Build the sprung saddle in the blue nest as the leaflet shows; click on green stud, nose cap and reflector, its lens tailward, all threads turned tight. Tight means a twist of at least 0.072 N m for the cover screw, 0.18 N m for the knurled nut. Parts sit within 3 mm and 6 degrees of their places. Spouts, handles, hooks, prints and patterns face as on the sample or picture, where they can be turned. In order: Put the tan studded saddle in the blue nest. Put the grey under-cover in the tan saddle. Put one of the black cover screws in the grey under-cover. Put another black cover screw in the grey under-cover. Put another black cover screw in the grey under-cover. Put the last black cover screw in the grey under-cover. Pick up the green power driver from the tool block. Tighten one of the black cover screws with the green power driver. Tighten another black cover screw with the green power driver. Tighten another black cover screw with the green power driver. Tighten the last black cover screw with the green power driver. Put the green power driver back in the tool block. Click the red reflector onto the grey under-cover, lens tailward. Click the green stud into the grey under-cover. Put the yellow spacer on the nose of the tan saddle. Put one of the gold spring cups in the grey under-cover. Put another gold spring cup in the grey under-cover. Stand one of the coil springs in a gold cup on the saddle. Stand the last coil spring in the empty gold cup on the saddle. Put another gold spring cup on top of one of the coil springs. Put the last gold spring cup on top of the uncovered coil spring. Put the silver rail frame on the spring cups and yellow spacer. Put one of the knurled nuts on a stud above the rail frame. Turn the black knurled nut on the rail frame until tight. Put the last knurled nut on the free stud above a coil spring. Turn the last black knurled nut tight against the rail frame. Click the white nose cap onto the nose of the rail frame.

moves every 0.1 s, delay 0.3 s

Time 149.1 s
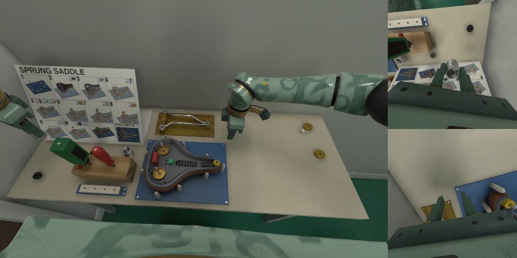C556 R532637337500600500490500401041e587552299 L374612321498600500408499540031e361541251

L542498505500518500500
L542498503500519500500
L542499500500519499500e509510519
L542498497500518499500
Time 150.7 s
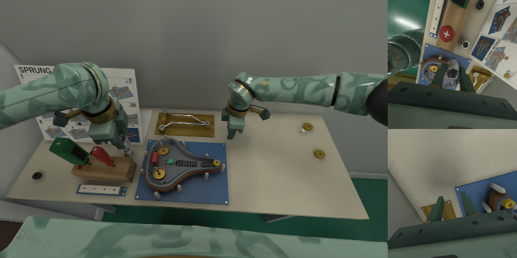C556 R532637336500600500490500401041e587552299 L446610311499600500496500600031e379561282

L532506479500516499500e527516514
L526515483500512499500
L515526490500507499500
L505532498
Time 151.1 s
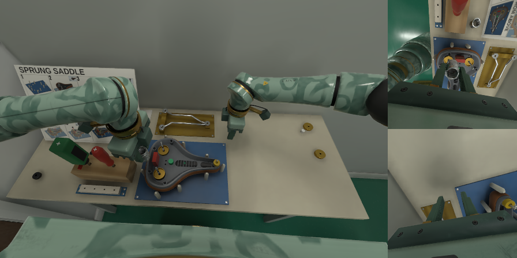C556 R532637336500600500490500401041e587552299 L462610301499600500524500597031e390564292

L500531500
L499526500
L500519500
L500512500
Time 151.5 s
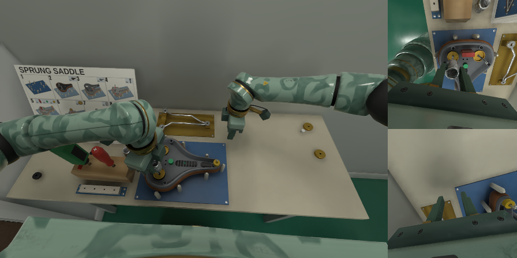C556 R532637336500600500490500401041e587552299 L468622298499600500533500594031e397574291

L500506500
L500503500
L500501499
hold
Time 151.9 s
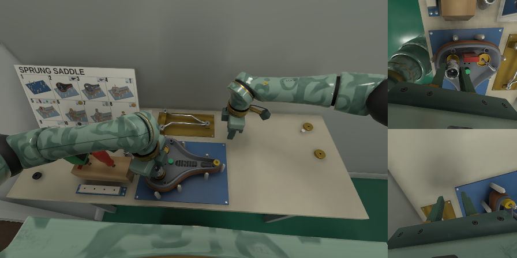C556 R532637336500600500490500401041e587552299 L467630298499600500533500595031e397580286

hold
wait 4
L499503501501500505500
L499507501503500509500e514503507
L500507500503500508500
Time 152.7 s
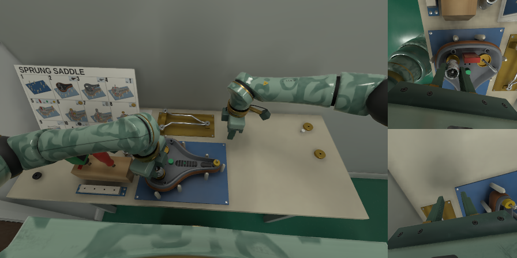C556 R532637336500600500490500401041e587552299 L467630298499600500532500595031e397581286

L501505499502500504500
L501504499501500502500
L501504499500500500500
L500504499498500496500
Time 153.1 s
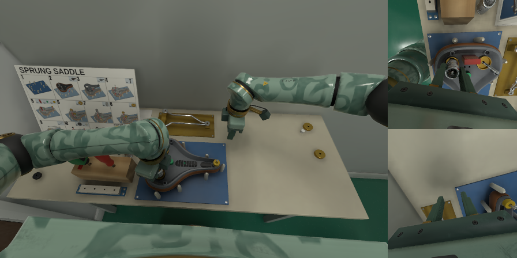C556 R532637337500600500490500401041e587552299 L467633298490599503533500595031e401582288

L498503500498500493500
L498501500498500493500
L499501500499500494500
hold
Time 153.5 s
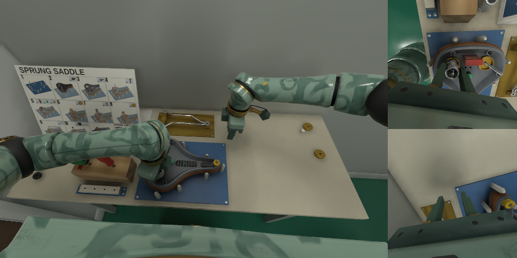C556 R532637336500600500490500401041e587552299 L467635298492600502532501595031e401583287

L499499500500500499500
L499499500
hold
L500500500500500500510
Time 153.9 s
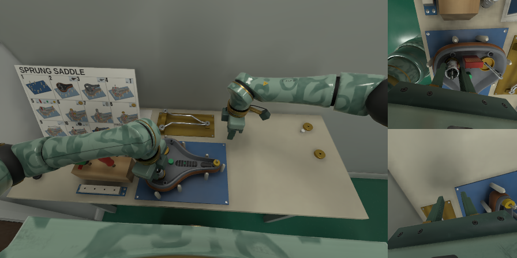C556 R532637337500600500490500401041e587552299 L467636298499600501533500595031e397584283

L500500499500500500508
hold
hold
L500498500
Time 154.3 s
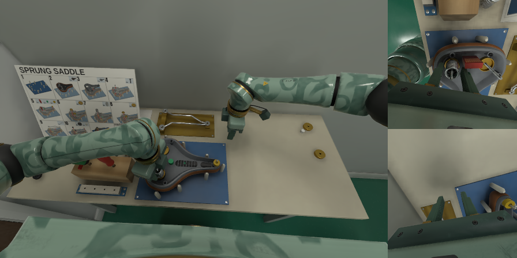C556 R532637337500600500490500401041e587552299 L467636298500600500533500595041e397584283

L500491500
L499483500
L492475504
L484473509
